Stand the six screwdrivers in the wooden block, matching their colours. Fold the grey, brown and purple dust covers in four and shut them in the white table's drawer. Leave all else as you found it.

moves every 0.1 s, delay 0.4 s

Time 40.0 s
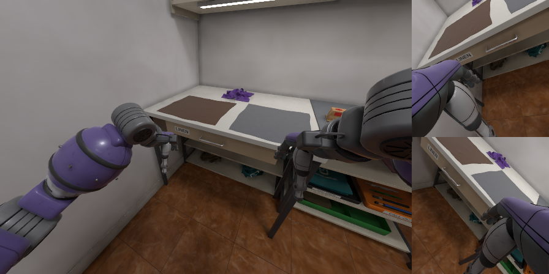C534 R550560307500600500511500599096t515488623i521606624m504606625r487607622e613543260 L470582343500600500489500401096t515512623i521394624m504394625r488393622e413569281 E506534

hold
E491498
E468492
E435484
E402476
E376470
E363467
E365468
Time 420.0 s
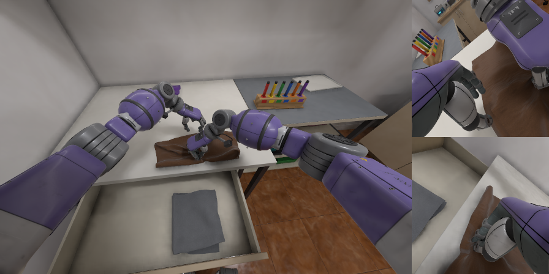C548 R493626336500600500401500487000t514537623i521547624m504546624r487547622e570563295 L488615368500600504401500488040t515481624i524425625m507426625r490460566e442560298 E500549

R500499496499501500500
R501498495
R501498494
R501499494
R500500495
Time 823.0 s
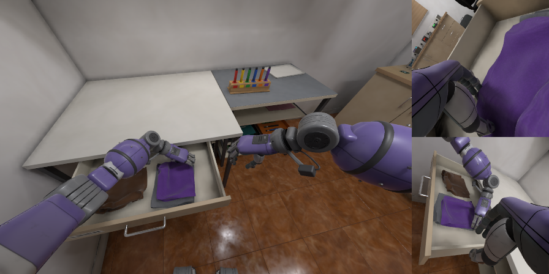C548 R531597311491599504407490536030t515524624i521569626m504569625r487570622e619550259 L474654345511597523403505522061t514491625i521416625m504415625r488414622e427582277 E500549

L500502500
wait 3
Lt501499501
L500503500500500499500
Lt501498501r500503500
L501503499499501499500t500492500i500504500m500502500r500507500
L502503499t501482498i500510499m500505499
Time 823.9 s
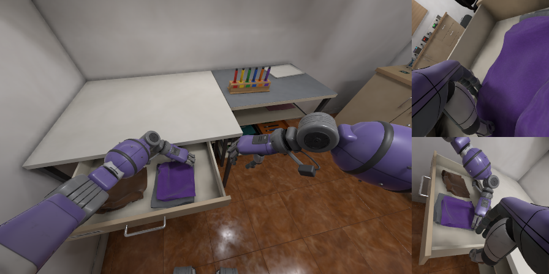C548 R531597311491599504407490536030t515524624i521569626m504569625r487570622e619550259 L474654345511597523403506522061t515491624i521415625m504415625r488414622e427582277 E500549

L503503499t503468494i500518498m500509498
L503502499t505456486i500526495m500515497r500504500
L502501499500501499500t503470490i500520496m500513498r500507500
L502502500t501487495i500512497r500507500
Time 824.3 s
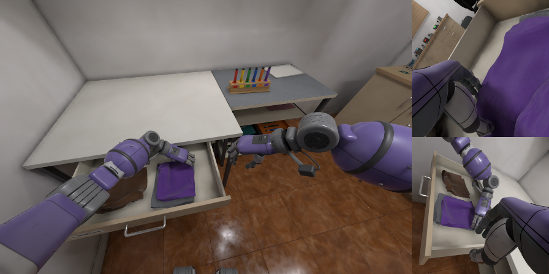C548 R531597311491599504407490536030t515524624i521569626m504569625r487570622e619550259 L474654345512597523403507523053t514486624i521419625m504417625r488420622e428582278 E500549

L502502500500501500500t500506503i500501500m500501500r500504500
L502501499500501500500t499519507i500495502m500497502r500501500
L502501499499501499500t498528508i500488503m500493503r500497500
L502501499499501499500t498523506i500490503m500497502r500499500
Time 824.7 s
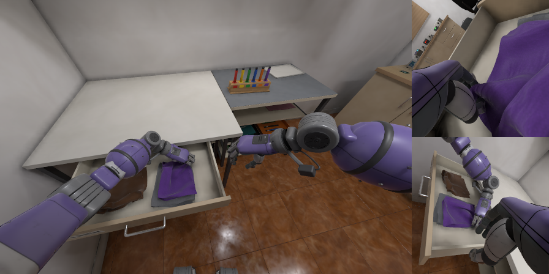C548 R531597311491599504407490536030t515524624i521569626m504569625r487570622e619550259 L475654345514596523403508524001t517451616i521437622m504432623r488427622e429582278 E500549

L502502500500501500500t499518503i500490502m500498501
L502502500500501500500t500512502i500493501
L501502500500501500500t501510501
Li501497501
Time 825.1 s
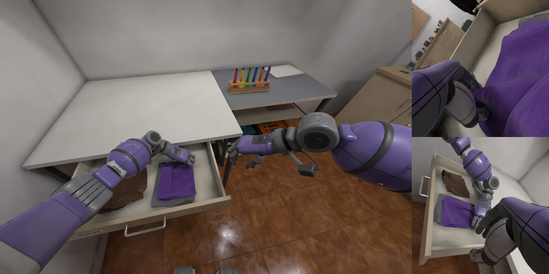C548 R531597311491599504407490536030t515524624i521569626m504569625r487570622e619550259 L476654345515596522404509525030t515474623i521430625m504427625r488426622e429582278 E500549

hold
Lt502500500m500501500r500502500
Lt502491499i500505499m500502499r500505500
L500500500t502486498i499507498m500503499
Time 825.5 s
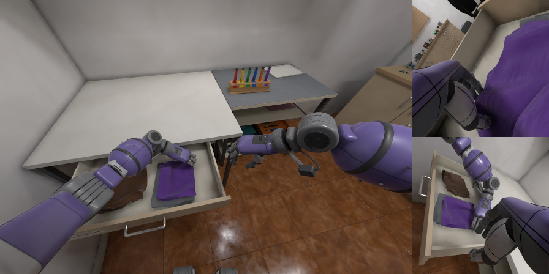C548 R531597311491599504407490536030t515524624i521569626m504569625r487570622e618550259 L477654345515596522404509526042t513483624i521424626m504427625r488427622e430582279 E500549

L500494499t502489499r500502500
L500486498t501499500i500501500m500499500r500497500
L495477496t500508501i500496501m500496501r500495500
L489471491500498500500t500509501r500495500
L483471487500497500500
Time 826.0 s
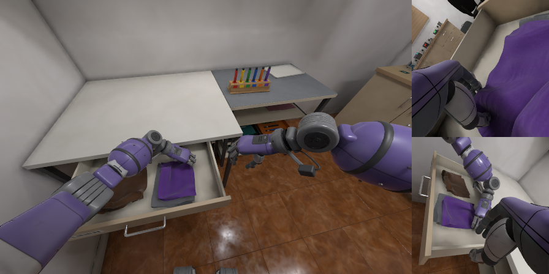C548 R531597311491599504407490536030t515524624i521569626m504569625r487570622e619550259 L477653344515596522404509526027t515472623i521430625m504430624r488431622e429582278 E500549

L480472485500496499500
L479473484499496499500
L478472484499497500500
L478473484499496500500
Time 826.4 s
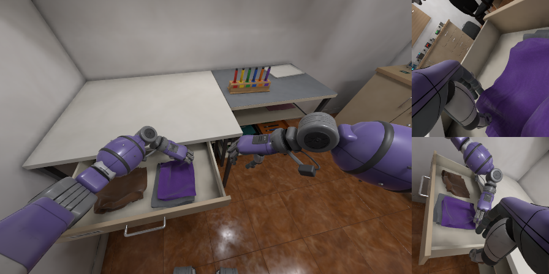C548 R531597311491599504407490536030t515524624i521569626m504569625r487570622e619550259 L472641341514596523403508524038t515479624i521426625m504426625r488426622e418581273 E500549

L478476484499495499500
L475479483497494499500
L472483481495493499500e474482480
L472486481495492499500
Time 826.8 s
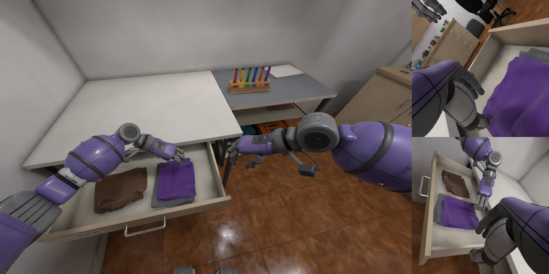C548 R531597311491599504407490536030t515524624i521569626m504569625r487570622e619550259 L463629334513597523402509518039t515480624i521426625m504426625r488425622e405577264 E500549

L471486480495492500500
L472486481494492500500
L472486481494492499500
L472486480495492499500
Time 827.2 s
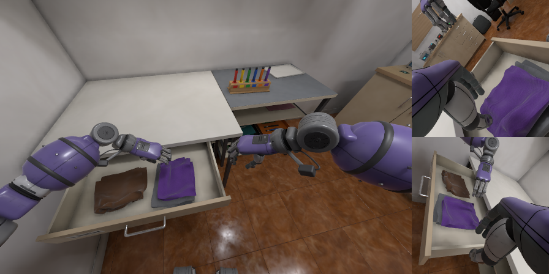C548 R531597311491599504407490536030t515524624i521569626m504569625r487570622e619550259 L451621326512598519401511506039t515480624i521426625m504426625r488425622e393569254 E500549

L470486480495491500500
L471487481494492500500
L472487481494492499500
L473487482495492499500
